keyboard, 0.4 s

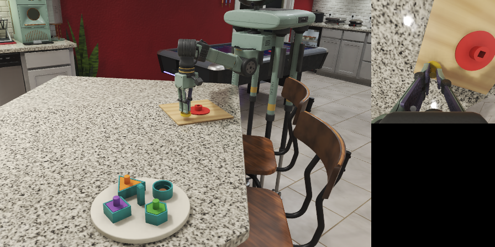R 12 453 1263, 1 100 0, 74 0 67, 14. Base. Camera 514, 1 38 92, 100 -2 0

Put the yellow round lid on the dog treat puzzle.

> a5 r89 w11 x5
